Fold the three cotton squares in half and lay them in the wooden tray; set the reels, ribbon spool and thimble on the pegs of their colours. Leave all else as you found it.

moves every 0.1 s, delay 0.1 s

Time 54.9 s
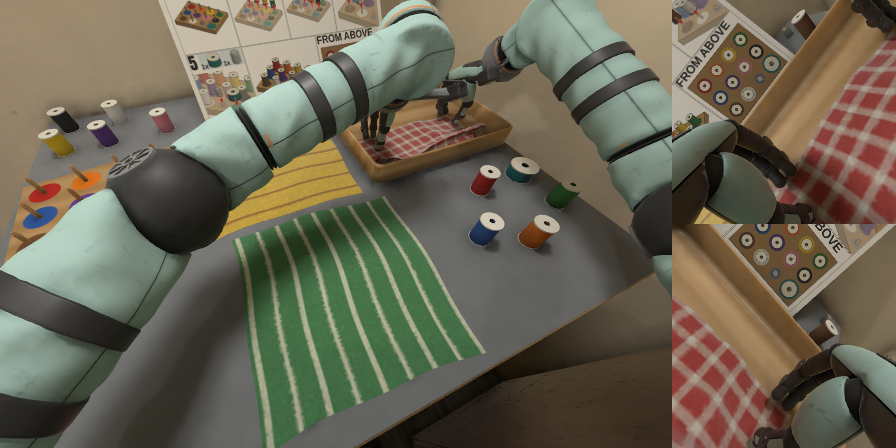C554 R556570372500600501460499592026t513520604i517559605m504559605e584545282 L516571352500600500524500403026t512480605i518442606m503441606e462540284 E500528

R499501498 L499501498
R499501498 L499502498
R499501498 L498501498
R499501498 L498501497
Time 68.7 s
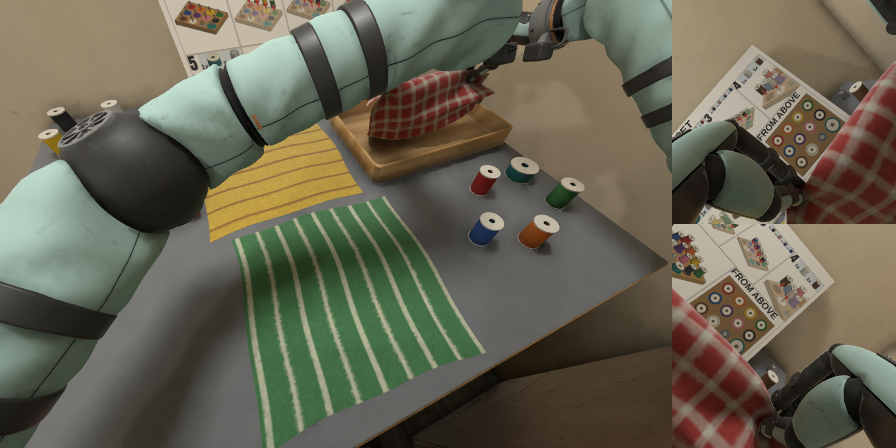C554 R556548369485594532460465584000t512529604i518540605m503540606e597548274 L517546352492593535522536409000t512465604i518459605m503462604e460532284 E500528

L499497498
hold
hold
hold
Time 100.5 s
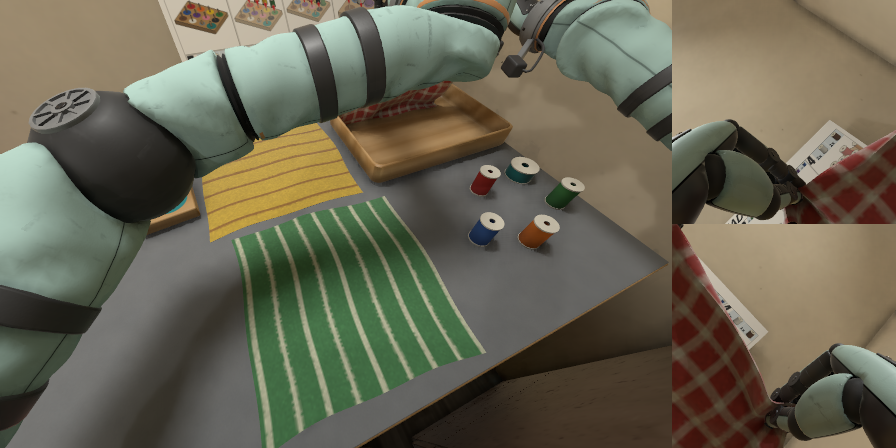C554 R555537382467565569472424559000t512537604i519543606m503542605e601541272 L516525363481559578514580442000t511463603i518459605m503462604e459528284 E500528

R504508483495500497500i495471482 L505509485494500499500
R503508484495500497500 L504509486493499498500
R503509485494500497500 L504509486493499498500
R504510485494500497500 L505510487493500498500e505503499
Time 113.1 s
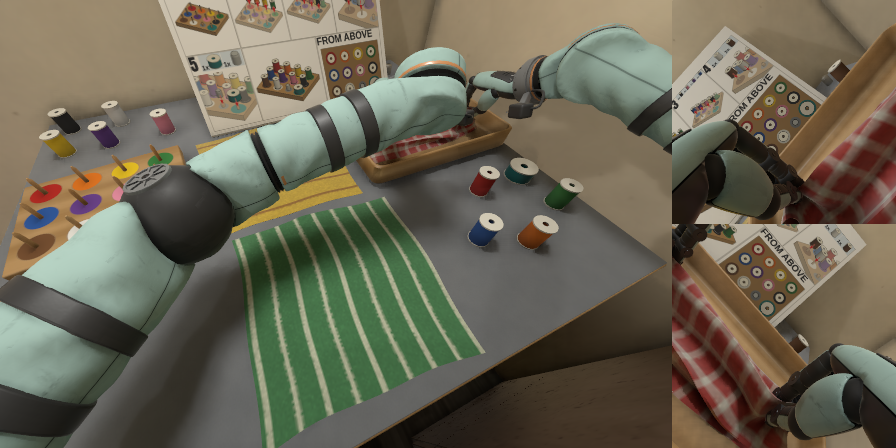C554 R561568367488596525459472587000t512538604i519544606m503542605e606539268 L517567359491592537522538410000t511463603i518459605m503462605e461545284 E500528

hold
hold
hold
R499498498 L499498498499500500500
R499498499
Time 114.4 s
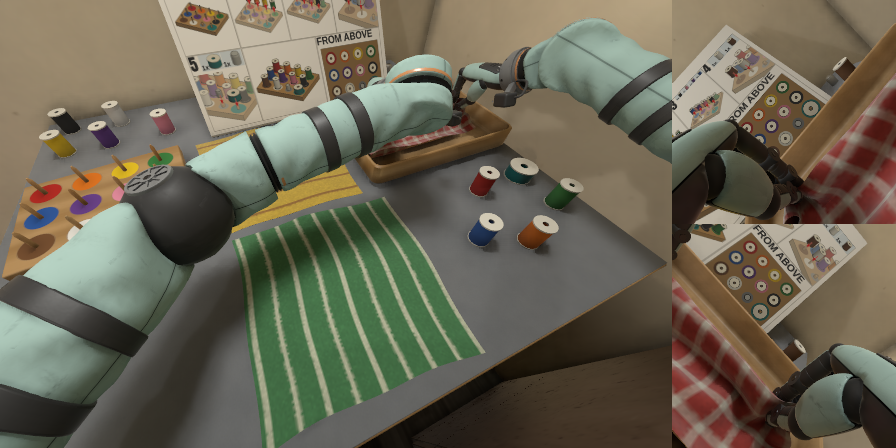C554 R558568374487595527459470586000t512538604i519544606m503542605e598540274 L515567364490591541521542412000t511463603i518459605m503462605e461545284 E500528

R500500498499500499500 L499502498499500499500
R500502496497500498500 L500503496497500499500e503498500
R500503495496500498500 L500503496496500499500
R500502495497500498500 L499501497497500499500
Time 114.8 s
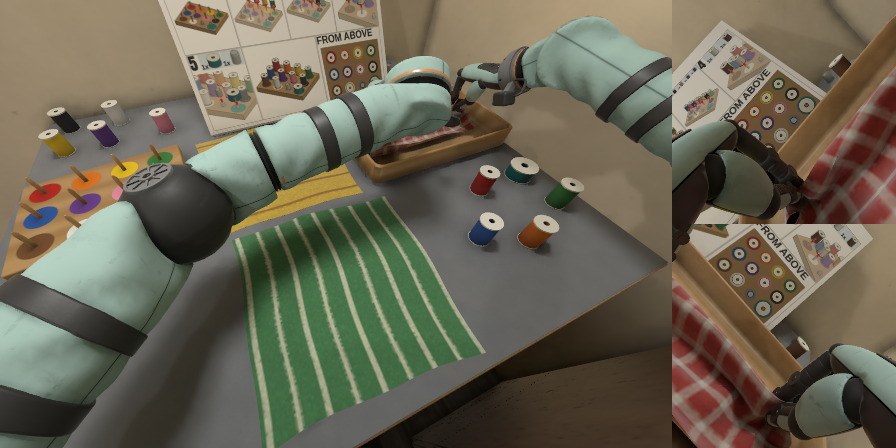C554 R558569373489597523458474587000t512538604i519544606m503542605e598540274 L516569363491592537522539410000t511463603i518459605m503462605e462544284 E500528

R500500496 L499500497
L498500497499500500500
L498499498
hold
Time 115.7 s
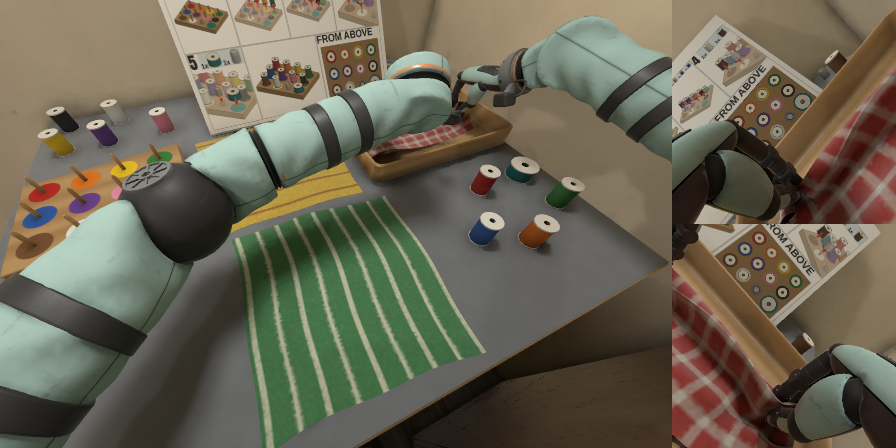C554 R559569373490597522458476587005t512534603i519550606m503553606e598540274 L516569363491593536522537410001t512465603i518452605m503451605e462544284 E500528

Rt501470501i499524499 Lt501529501i499477499m501479500
Rt500486499i499511498 L499498498t500513500i499490499m501490499
Rt500496500i499503500 Li500498499m501497499
Rm500501500 Lt500499500i500501500
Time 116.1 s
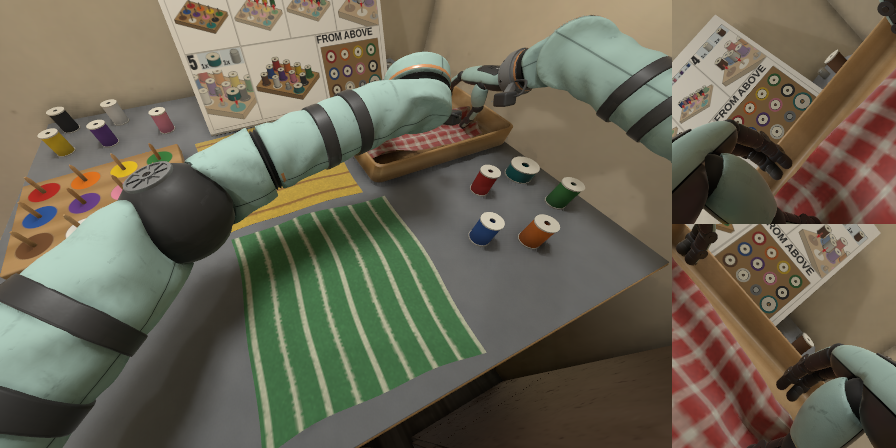C554 R559569373490597522458476587053t513506604i518572605m503572605e598540274 L516569363491593536522537410046t512490605i518431605m504432605e462544284 E500528

hold
hold
hold
hold
R499492498 L499492497
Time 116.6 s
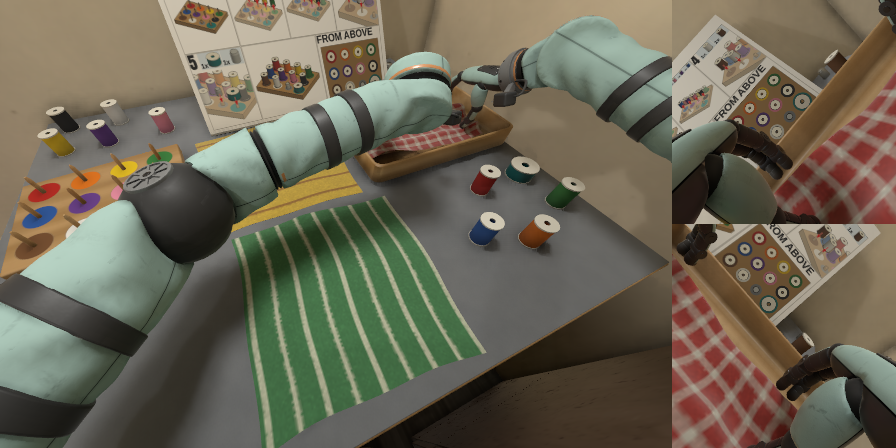C554 R559569373490597522458476587053t513507605i518572606m503572605e598540274 L516569363491593536522537410044t513489604i518432605m504432605e462544284 E500528

R499485498 L499485496
R500479497 L499479494501500500500
R500476497 L500477493
R500476496499501500500 L501477491499500499500
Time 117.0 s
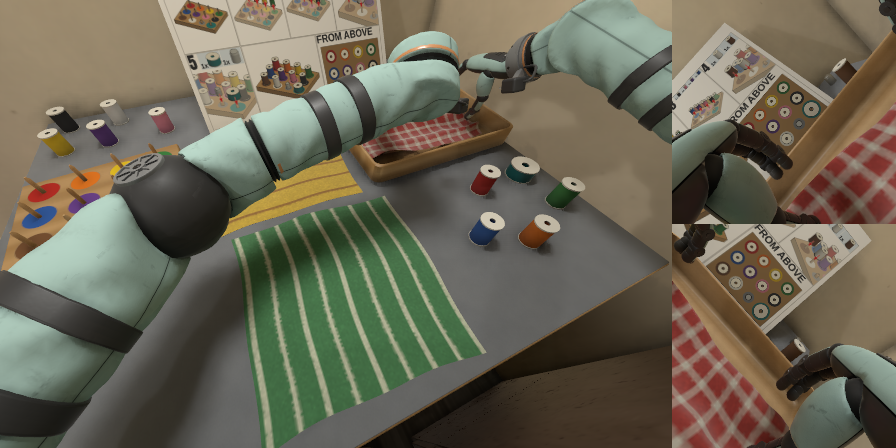C554 R559562372490597522458476587053t513506605i518572606m503572605e598537274 L516562361491593537522538410044t513489604i518432605m504432605e462541284 E500528

R501478495498501500500e495488502 L500479489497499499500
R502480493498501499500 L500480486496499499500
R503480491498501499500 L500480483495499499500
R504481489498501499500 L500481480495498499500
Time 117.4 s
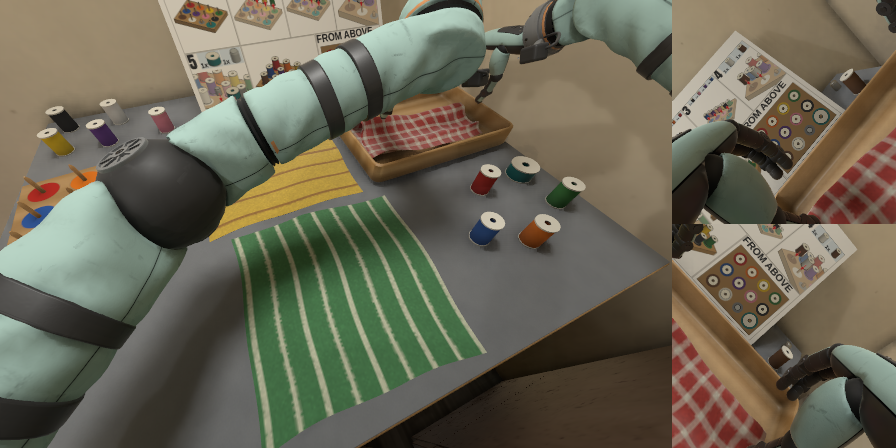C554 R560554370490598519459478589053t513506605i518572606m503572605e598532273 L517554357492594532523533408044t513489604i518432605m504432605e462538284 E500528

R505483487498501499500 L500483478496499499500
R505485487498501499500 L500486479496499499500e499494499
R505488488498501499500 L499489481496499499500
R504491490 L499491484
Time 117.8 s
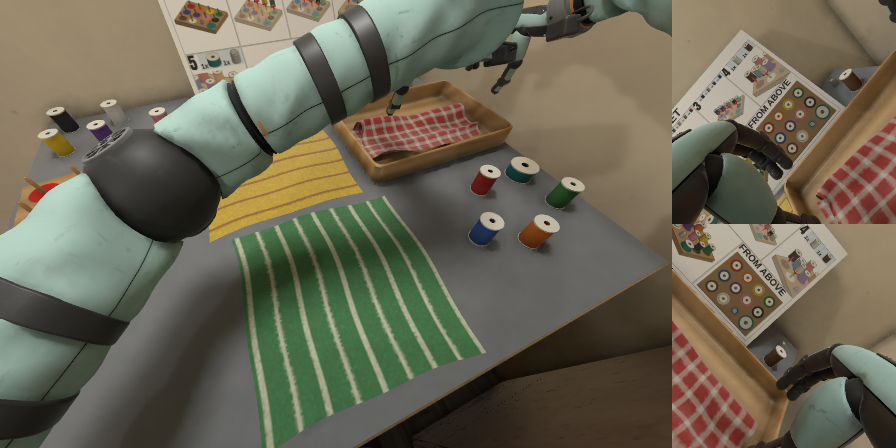C554 R563548365492598516461482590053t513506605i518572606m503572605e601528270 L517548347493597525525526407044t513489604i518432605m504432605e461535284 E500528

R502495493 L499495488498499500500
R501496496 L499497494
hold
hold
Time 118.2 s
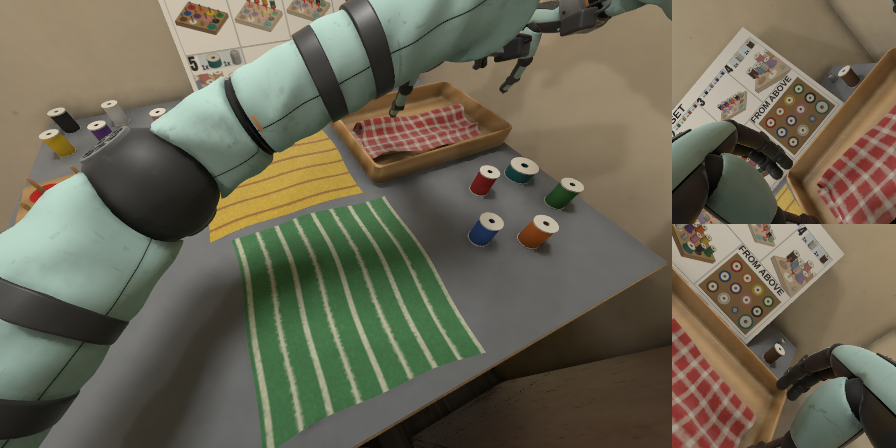C554 R564547364492598516461482590053t513506605i518572606m503572605e602527269 L517547345493597524526525407044t513489604i518432605m504432605e461535284 E500528

hold
hold
hold
L499499497
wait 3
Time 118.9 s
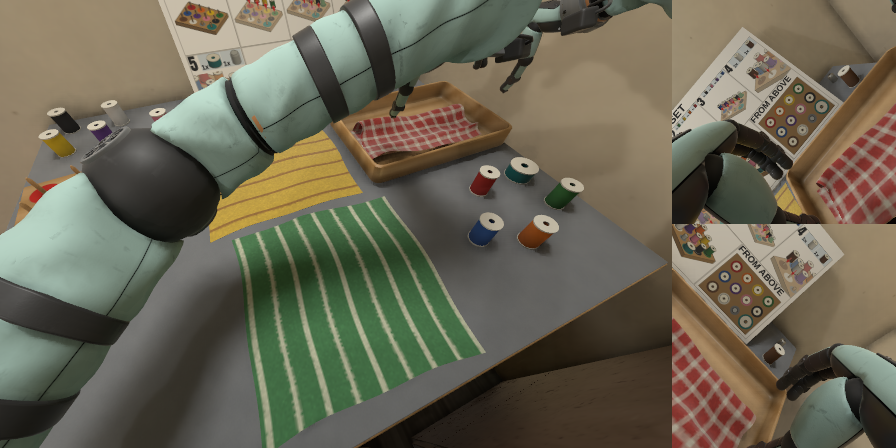C554 R564547364492598516461482590053t513506605i518572606m503572605e602527269 L518547345493597524526525407044t513489604i518432605m504432605e461535284 E500528

R491499495499500499500t500505499i500497499m500494500 L490498494499500499500t500495500i500505500m500505500
R482499490t500510499i500491499m500490500 L481499489498500499500
R473499486499500499500t500504500i500498500m500498500 L472500484497500499500t500495500i500505500
R468501483498500499500t501517498i499490499m500494499 L467501481497500499500t500496500m500501500e468510506
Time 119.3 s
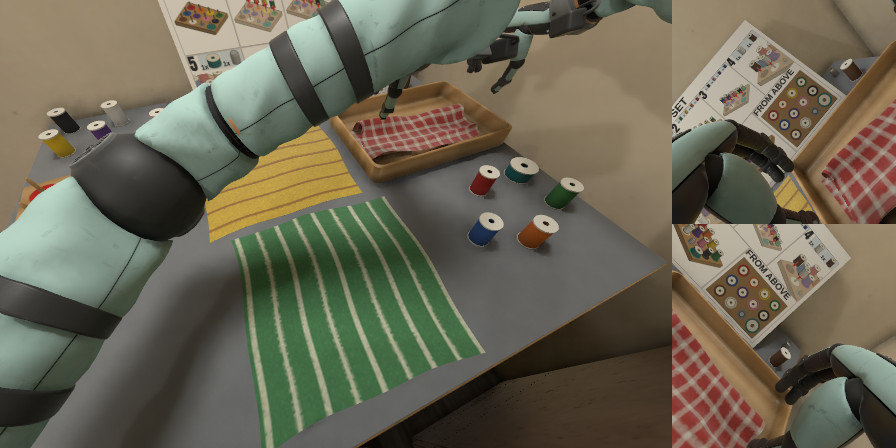C554 R557547360493599515460484590040t513513604i518566605m503565605e602526269 L511547341494598521526522406035t513485604i518437605m504437605e454539286 E500528

R466503482498500499500t500503500i500496500m500497500 L466502481496500499500t501485497i500510498m500504499e462500505
R467503482498500499500t500508499i500493499m500496499 L466503481495500499500t500497499i500502500m500501500e459489503
R467505482498500499500t501519494i500486497m500491498 L467504480495499499500t500503501i500498501e458483499
R467505482498500499500t499497501i500501501m500500501 L467505480495499500500t499507501i500495501e460482496
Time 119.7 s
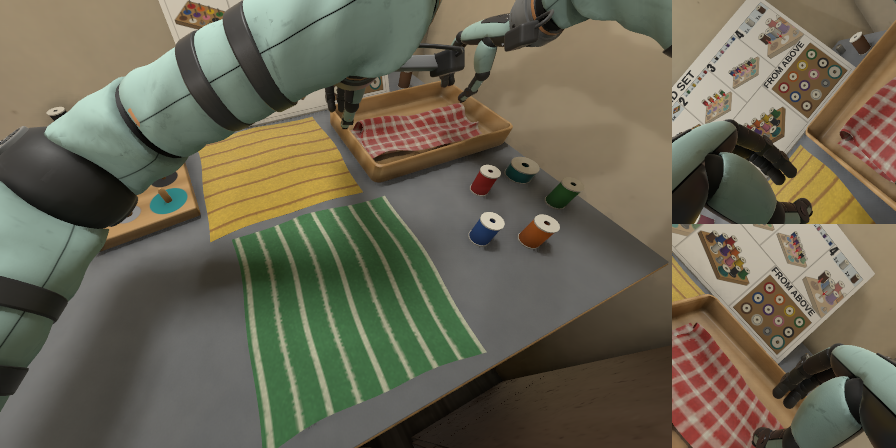C554 R543550353495599512461487591021t513525603i518557604m503560604e601525270 L497550333496599517526517405027t513479604i518441605m504438605e435535287 E500528

R468506481498500499500i500505501m500502501 L468506481495500499500e464490495
R469507481498500500500 L469507482495500499500t500502500e466498494
R469507483497500499500 L470506482495499499500e468498492
R469507483 L471507482496499499500e468494490
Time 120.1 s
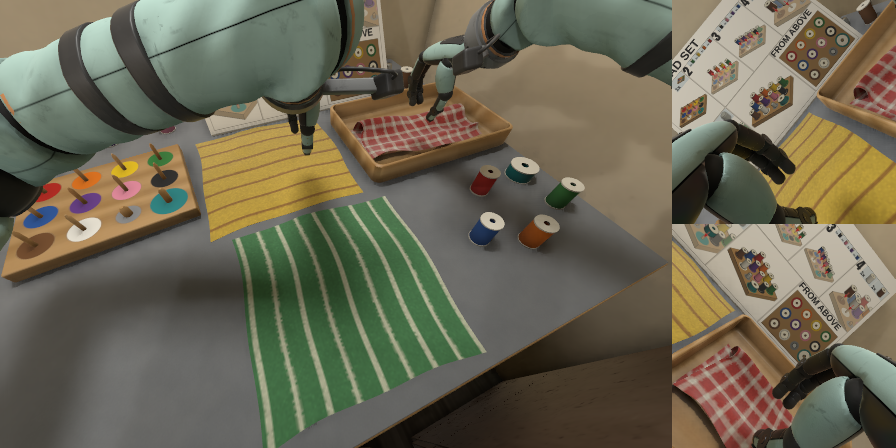C554 R531553346496599509461490591031t512518605i518561605m503562605e598524272 L485553326497599512526512404032t512483604i518438605m504438605e423531285 E500528

R470508482498500499500 L471508482496499499500
R471511481497500499500 L472510482496499500500
R471511482497500499500 L473511483496498500500
R472513482497500499500 L474514482496498499500
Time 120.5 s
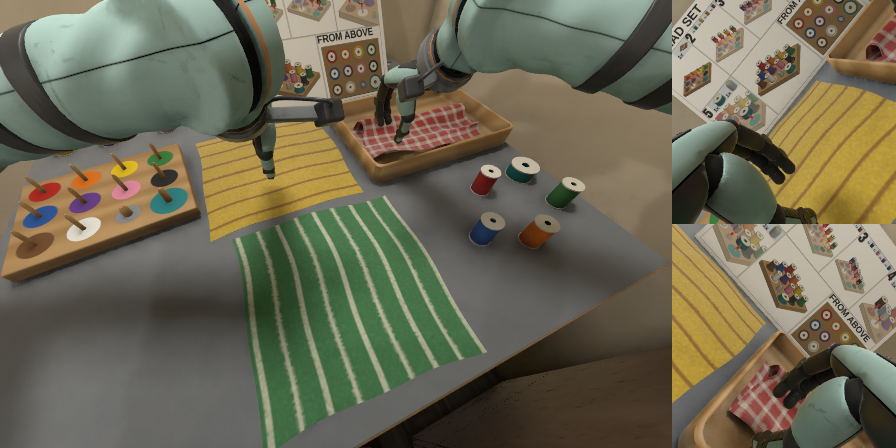C554 R516558337499600505461495592032t512517605i518562605m503562605e591523276 L471558317499600506528506404033t513483604i518438605m504438605e406529278 E500528

R472515481 L475515482497498499500
R473516482498499499500 L476515483497498500500
R477515484497499499500 L480515486497498500500
R481513486 L484513488497499500500e485513491
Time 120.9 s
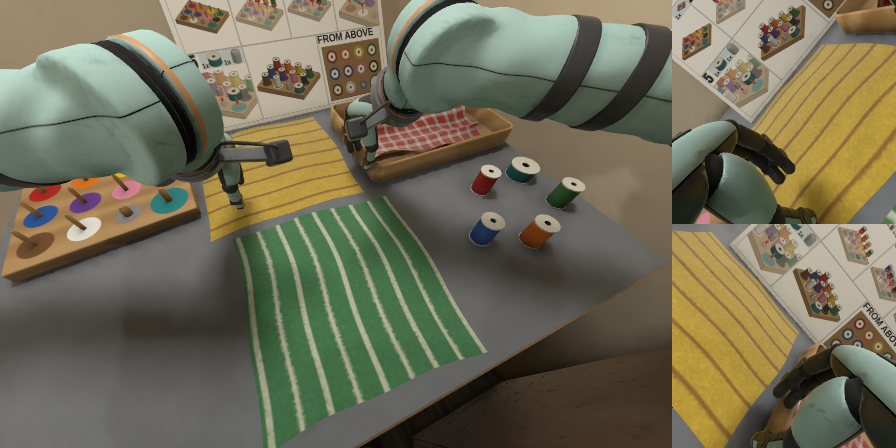C554 R505566330500600501460499592032t512517605i518562605m503562605e584524280 L461566310500600502531502405033t513483604i518438605m504438605e396532272 E500528

R486510489499500500500 L488509490498499500500
R491506492499500500500 L492506493499499500500
R496502495499500500500 L497503496
hold
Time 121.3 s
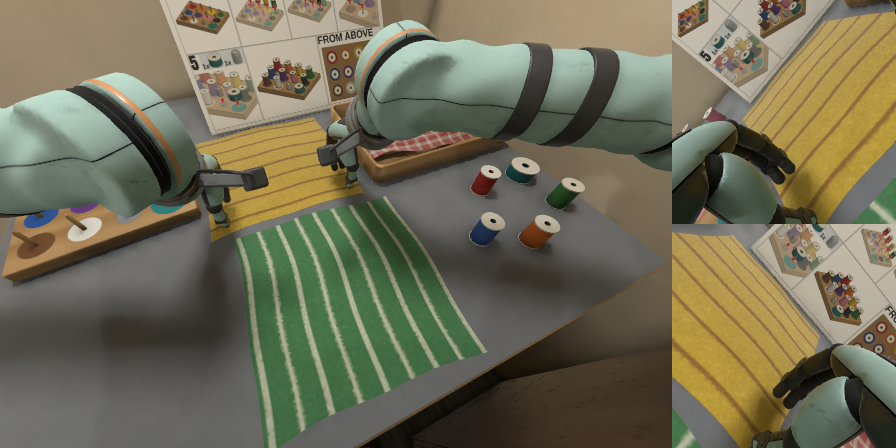C554 R500569327501600500460500592032t512517605i518562605m503562605e581525281 L457569308500600500532500405033t513483604i518438605m504438605e392535270 E500528

hold
L500498499
hold
hold
L502498499
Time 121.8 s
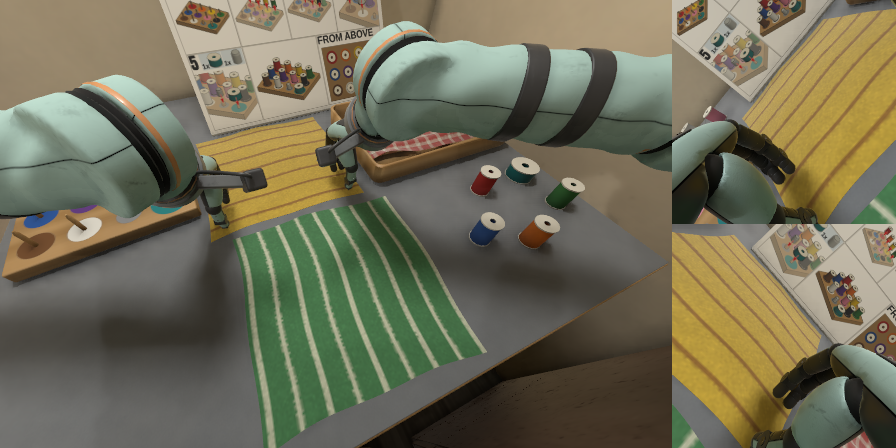C554 R500569327500600500460500592032t512517605i518562605m503562605e581525281 L457569308500600500532500405033t513483604i518438605m504438605e392534270 E500528

R501499499 L502498500
hold
hold
hold
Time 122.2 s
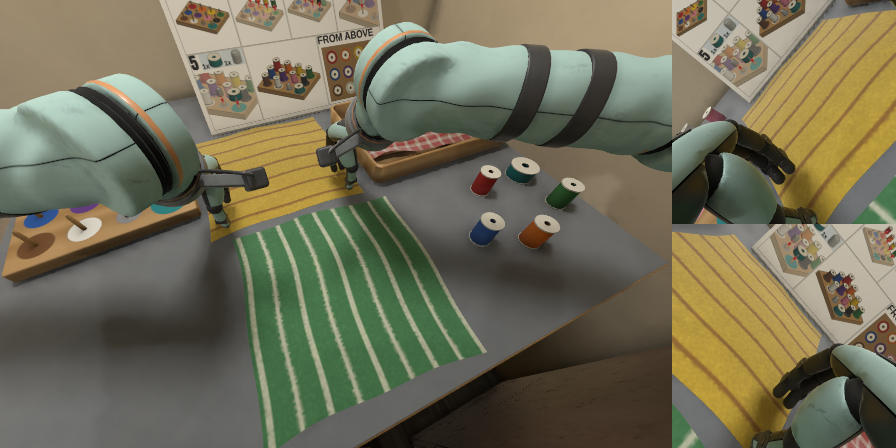C554 R501570327500600500460500592032t512517605i518562605m503562605e581525281 L457569308500600500532500405033t513483604i518438605m504438605e392534270 E500528

R500500500t500498500i500502500m500502500 L500500499t500502500i500498500m500498500
R500504502 L499504501500499500500
R499508503501500501500m500501500 L499507503500498500500
R499509503 L499507504501497500500
R499507502 L499505502
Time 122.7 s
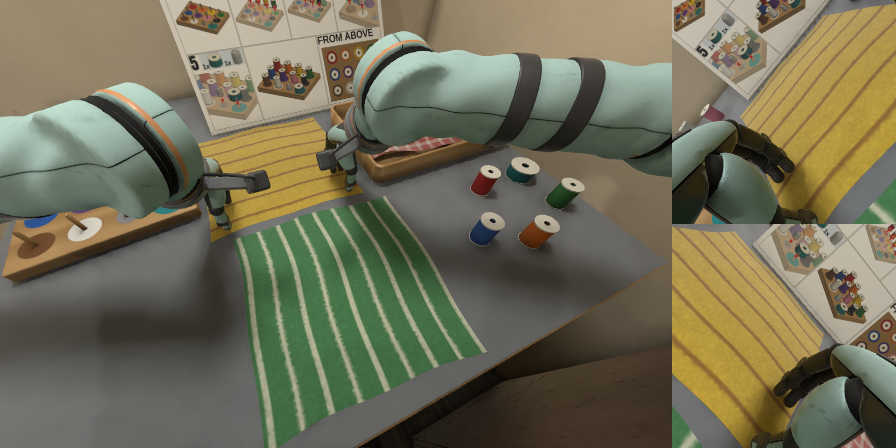C554 R500573328500600500460500592036t512515605i518564605m503564605e581528282 L457572309500600500534500406036t512485604i518436605m504436605e392536270 E500528

R500504500 L500502500
R500502499 L500501499
R500503499t501500500 L500501499
Rt501499500 L501502499
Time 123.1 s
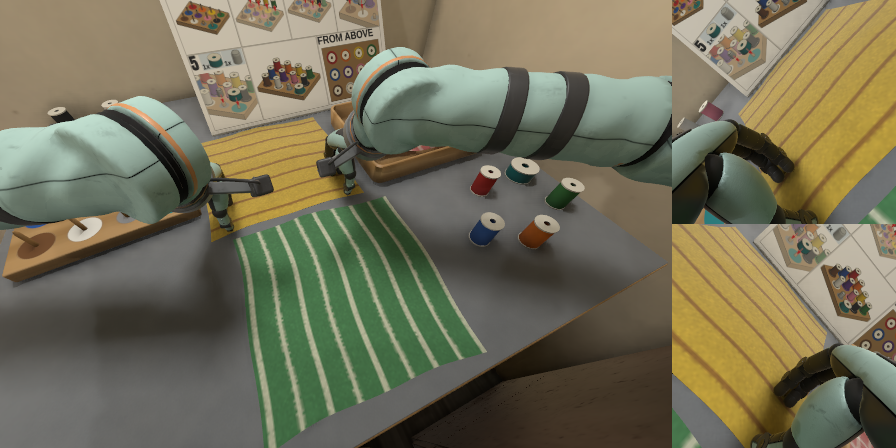C554 R500574329500600501460499592036t512515605i518564605m503564605e580529283 L456574310500600501535501406036t512485604i518436605m504436605e392538271 E500528

R501502499 L501502499
L501503499
Rt502499500
R500502499 L500502500
Li500501500
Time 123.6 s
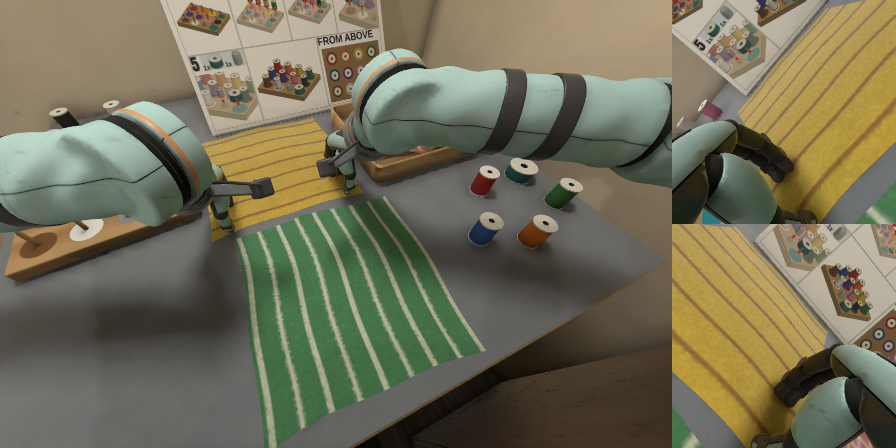C553 R500575329500600500460499592036t512516604i518564605m503564605e580529283 L457575310500600501535501406036t512485604i517436605m504436605e392538271 E500528

Rt502498500 Lt501500500
L501501499t501500501
Ri500499500
R500502499t502498501 Lt502500501
Lt502500500
Rt503498501m500500501 L500502499
hold
Lt502500500
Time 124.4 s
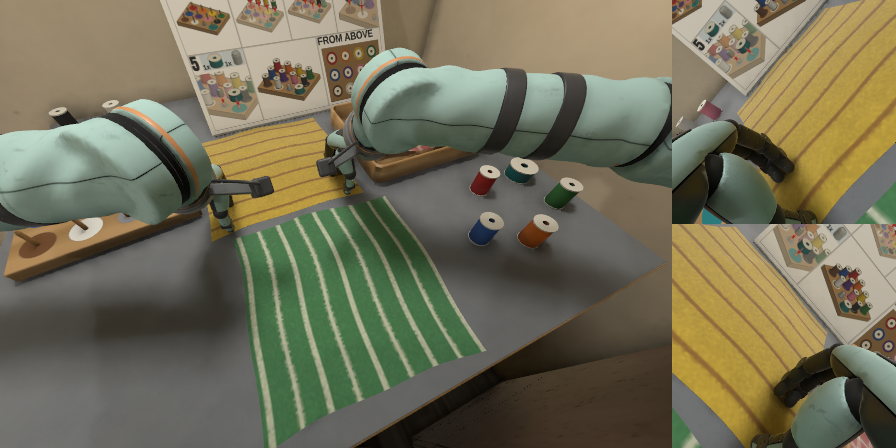C554 R500574329500600501460499592035t512515604i518563605m503563605e580529283 L457574310500600501535501406036t512485604i518437605m504436605e392538271 E500528

hold
Rt501504500i500496500m500495500 Lt501495500i500505500m500504500
hold
Rt501505500i500496500m500494500 Lm500504500
R500502499i500496500m500499500 Lt501495500i500505500m500504501
Rt500505500i500496500 Lt501494500i500505500m500504501
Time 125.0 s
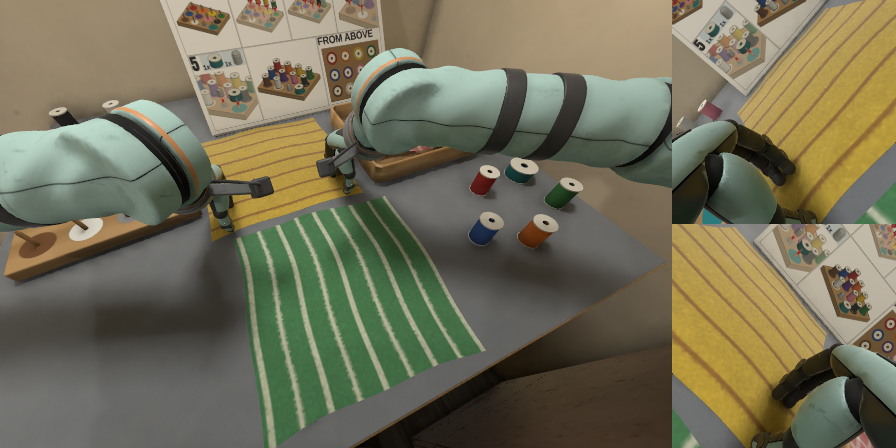C554 R500574329499600501460499592031t512517605i518558605m503563606e580529283 L457574310500600501535501406032t512484605i518439606m504441605e392538271 E500528

Rt500505500i500496500 Li500506500m500505500
Rt500506499i500496500 Lt501498500i500506500m500506500
Rt500506499i500496500 Li500506500m500501500
Rt501502499i500496500 L500501500i500506500
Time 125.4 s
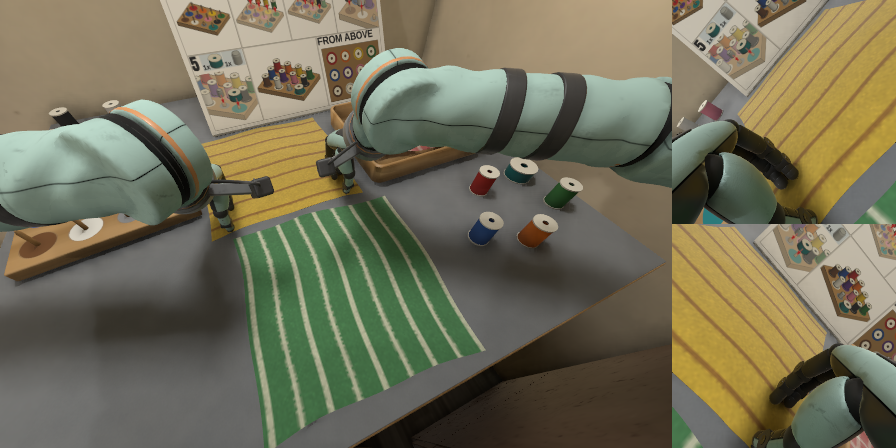C554 R500574329500600501460499592026t512519605i518553605m503563606e580529283 L456574310500600501535501406027t512485605i518446606m504443606e392538271 E500528

Ri500496500 Li500506500
Ri500496500 L501502499i500508499
Rt501500500i500495500 Lt500496499i500504499m500501499
R501502498i500495500 Lt501482496i499512495m500507498
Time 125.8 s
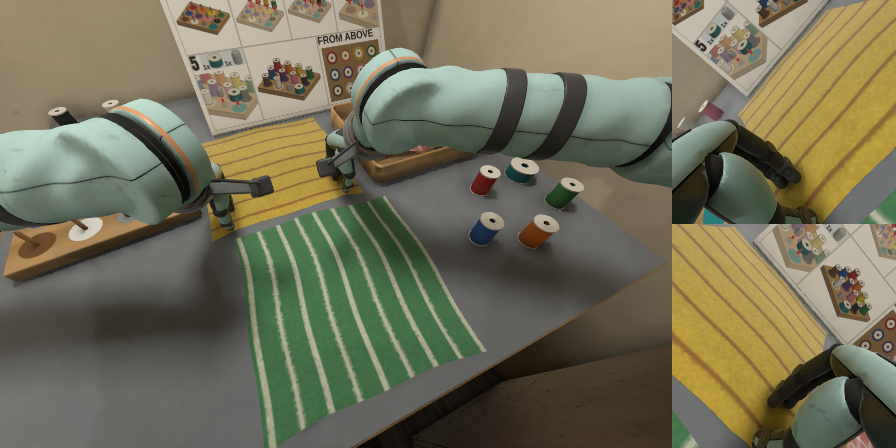C554 R500574329499600501460499592024t513519604i518550606m503562605e581529283 L456574310500600502535501406024t513483605i518449606m504443605e392538271 E500528

Rt500506499i500495498m500497499 Lt503469489i499521490m500512496
R501503498t502521494i499486493m500492497 Lt505464483i498527486m500514495
Rt503533486i498477488m500487496 Lt504474486m500511496
Rt499498502i500502501m500497501 Li500519490
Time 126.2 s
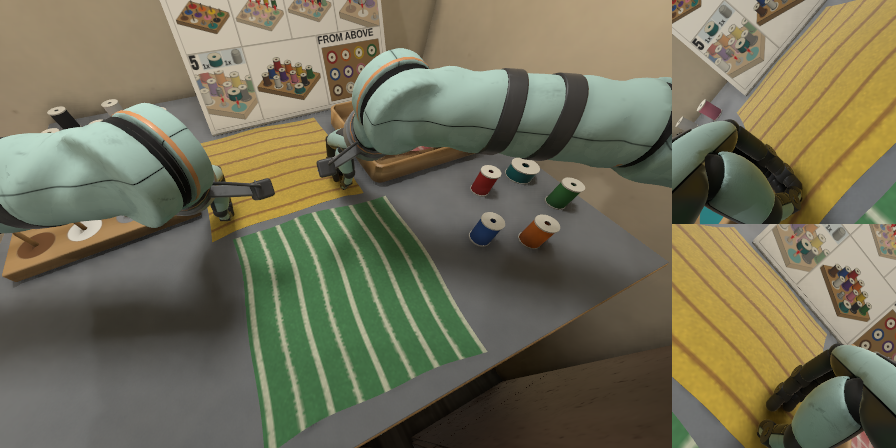C554 R500575329499600501460499592001t513534600i517541602m503556603e581529282 L457575310500600501535501406000t511462599i517460602m504456601e392538270 E500528

R501498499500500500500t499493504m500504502 L501498499t501511505i501494503m500495504
Rt500494504i500508503 Lt502507506i500497503m500498504
Rt500500501 Lt502504505i500499502m500500503
Rt500503501 Lt502498502i500501501m500503501
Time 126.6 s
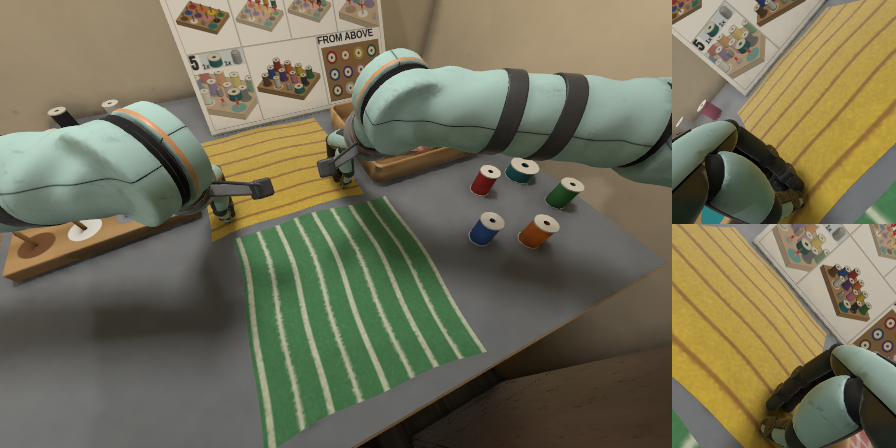C554 R500574329499600501460499592011t512530604i518548605m503559605e581529283 L457574310500600501535501406000t511467604i517458605m504454605e392538271 E500528

Rt500503500 Lt501495500i500504499m500504500
Rt500504500 Lt501494500m500505500
R500499500t500505500 L500500500t501493500m500505500
R499496501 L500497501t502491498m500502499
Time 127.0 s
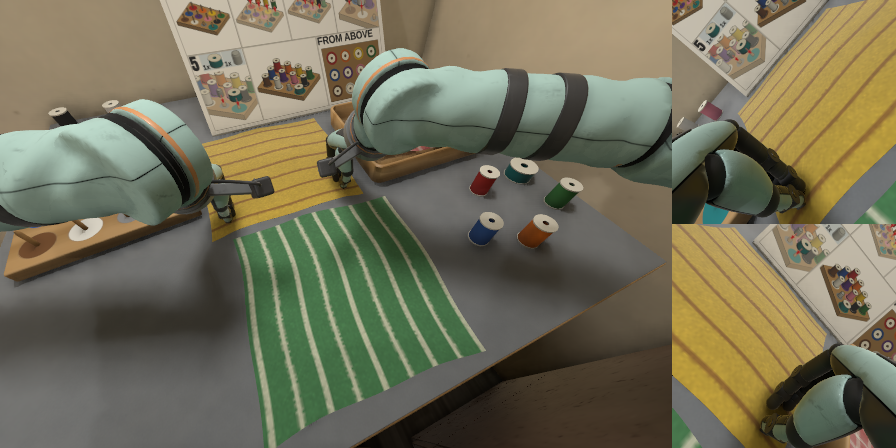C554 R500574329499600501460499592010t512531605i518549605m503559605e581529283 L457574310500600501535501406000t511466605i518459605m503458606e392538271 E500528

R498494501t500505500 L500494501t504478491i498513494m500506496
R499492499t500505500 L500492501t506464481i496523487m501512493
R500493498t500505500 L500493499t507460475i495527483m502515492
R500496499t501512495i500491497m500496499 Lm502514492
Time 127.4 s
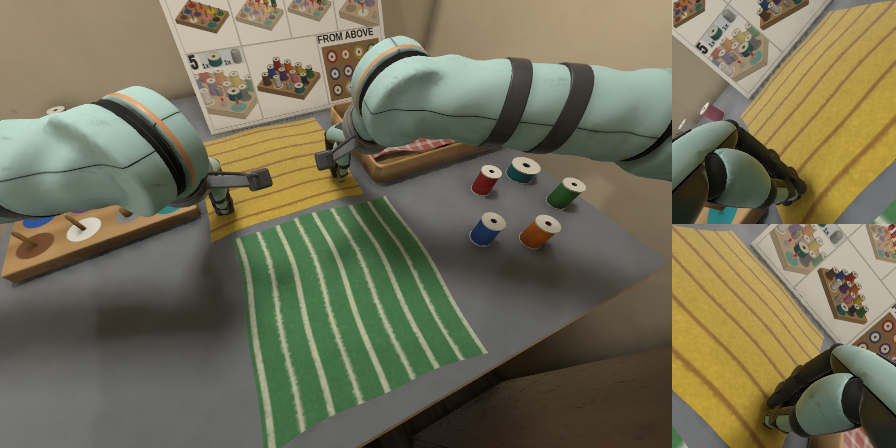C554 R500572329499600501460499592004t512537605i518549605m503559605e580527282 L457572310500600501535501406000t511458604i518462604m503459605e392536270 E500528

Rt504525486i499480492m501489497 Lt502505501i500496501m500499500
Rt506534475i498473486m501485495 L500499500
Rt506527481i498477488m500490497
Rt506515490i500487494m500495499 Lt503487494i498510496m501505497
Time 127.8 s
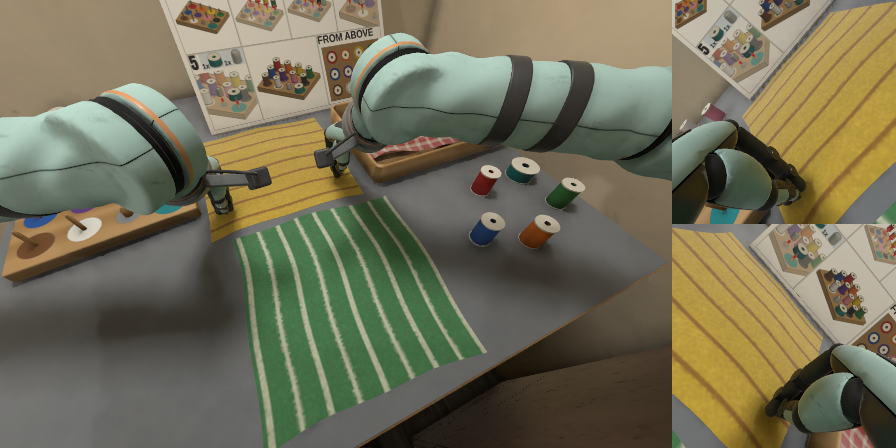C554 R499572329499600501460499592000t510550599i517537601m504553604e580527282 L456572310500600501535501406000t511460604i519458605m503458605e392536270 E500528

Rt504507495i500496498m500497499 Lt503486494
Rt503499500i501503500m500502500 Lt502495497i500503499m500499499
R500499500t502477506i502521504m500514502 L500499500t501519503i501482504m499480503
Rt499457506i504537504m500522502 L500499501500500501500t500537502i503464503m498467502
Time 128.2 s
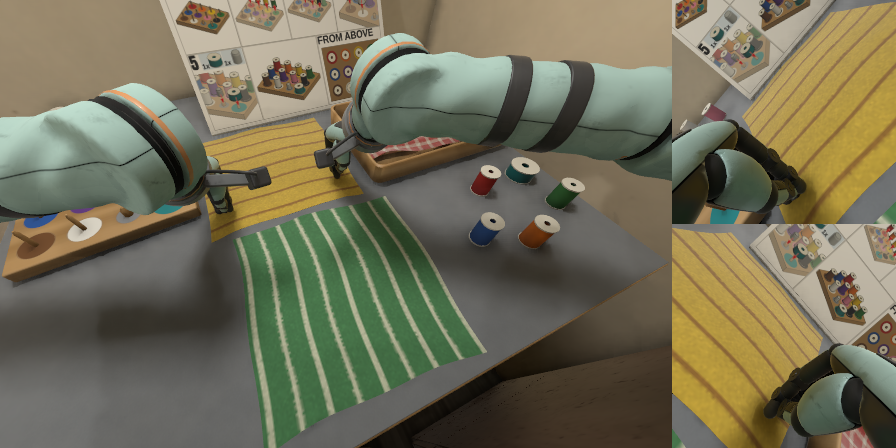C554 R499572330499600501460499592000t510546600i518542603m503557605e580527282 L456572311500600501535501406000t511460603i519457606m503454606e392536270 E500528

R500499500t499453504i503535504m500524501 Lt500542501i502465501m499468500
R500499500t501466500i500525500m500516500 L500499500t500531498i499479498m501481498
R500499500i498512498m500508499 Lt500516498i498487497m502488498
R500499500500500499500t502493499 L500498500t501506499m501494499
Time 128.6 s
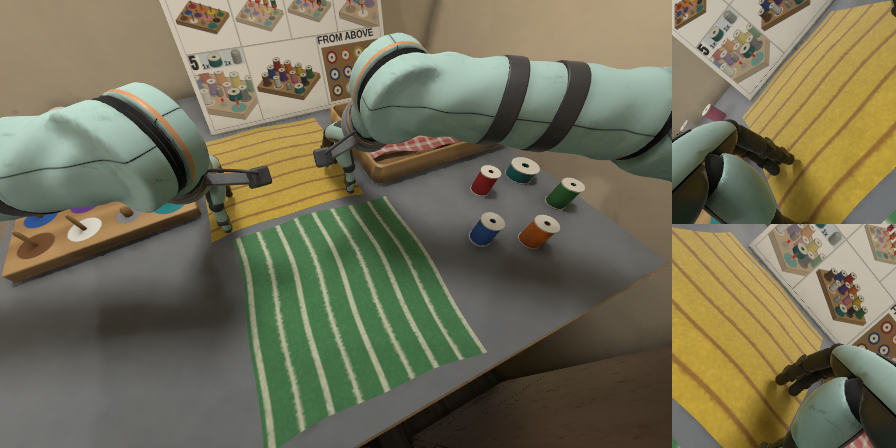C554 R499572330499600501460499592068t511499605i520580606m503580606e580527282 L456572311499600501535501406065t511501604i519425608m503422606e392536270 E500528

R500498500 L500498500
R500498500t501499500 L500499500t501500501i499496498m500499500
R500499500t501500500i499500500 L500499501i499497498
R500499500i499499500 Li499497498
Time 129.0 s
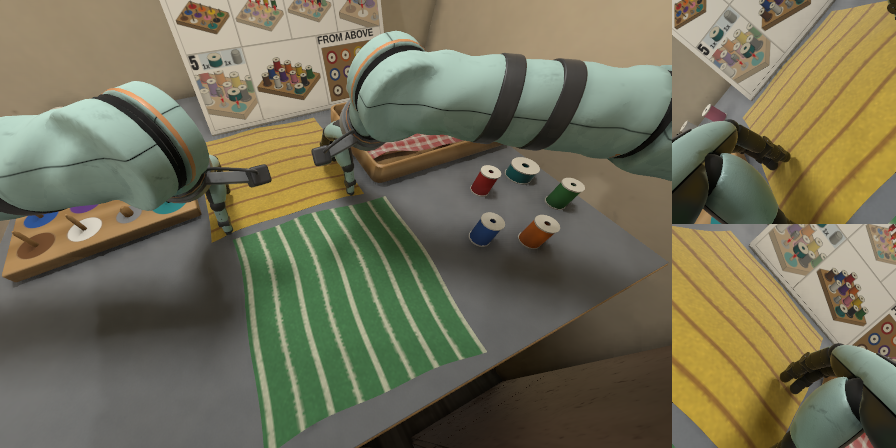C554 R499572330500600501460500592072t512497605i519582605m503581605e579527283 L456572312499600501535501406070t512503605i518422607m503418606e392537270 E500528

R500499501 L500498500i500497498
L500498500i500496498
R500498500 L500498500i500496498
R500498500 L500499500i500496498
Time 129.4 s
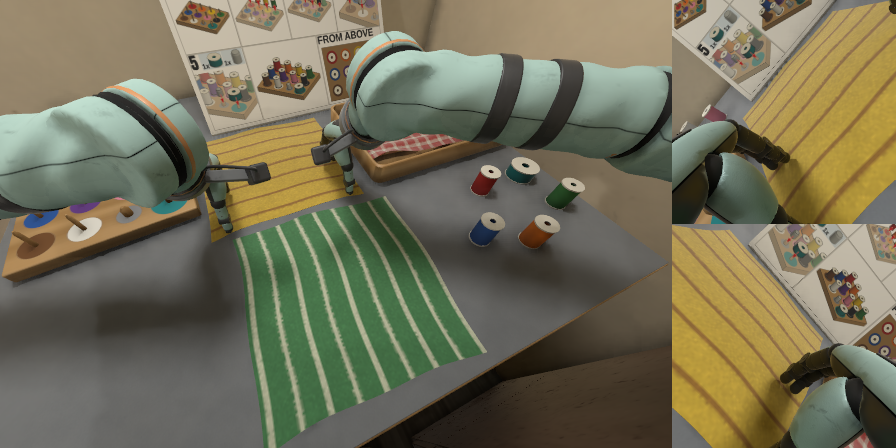C554 R499572331500600501460500592071t512497605i518581605m503581605e579528283 L456572312499600501535501406070t512503605i517422607m503418606e392537270 E500528

R499498500 L500499500i500497498
R499499500 L500498501i501497498
R500499500 Li501497498
R500499500 L500498500i500496498
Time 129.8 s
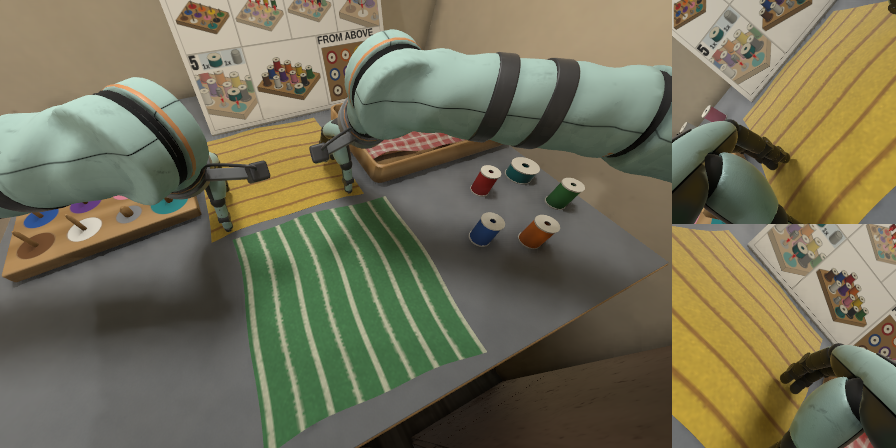C554 R499572332500600501460500592071t512497605i518581605m503581605e578528283 L455572313499600501535501406070t512503605i518423607m503418606e392537270 E500528

L500499500i500496498
R500498500 L500499500i500496498
L500498500i500496498
R500499500 L500498500i500496498
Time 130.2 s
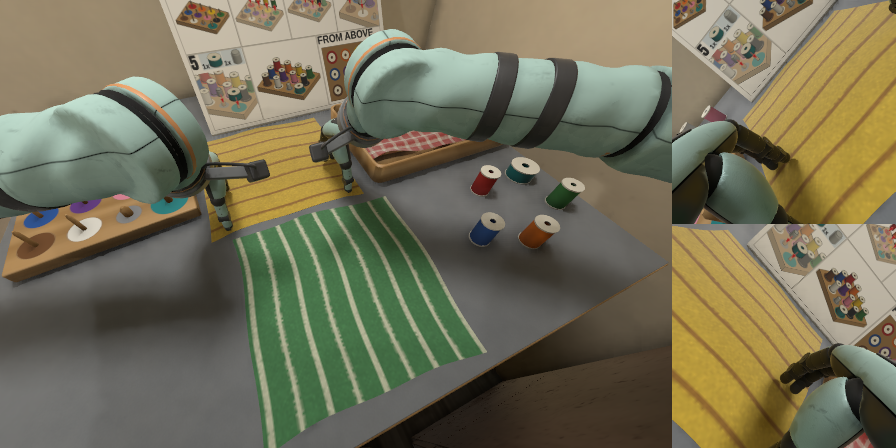C554 R498572332500600501460500592071t512497605i518581605m503581605e578528283 L455572314499600501535501406070t512503605i517422607m503418606e392537270 E500528

Li500497498
Li500497498
Li500497498
Li501496498
R500499499 L501499499i501496498
R500501499 L501501499i500496498
R501503499 L500502499i500496498
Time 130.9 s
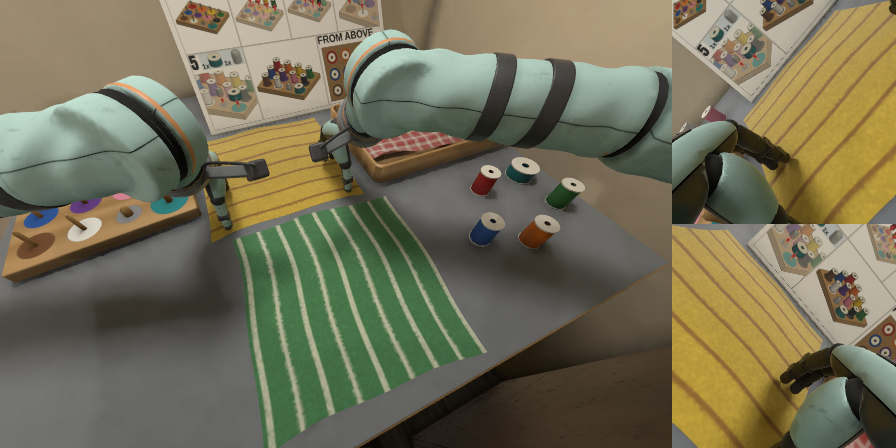C554 R498572332500600501460499592071t512497605i518581605m503581605e578528283 L455572314499600501535501406070t512503605i518422607m503418606e392538270 E500528

R501503499 L500502499i500496498
R501503499 L501502499i500497498
R500503498 L501502498i500497498
R500503498 L501502498i500497498
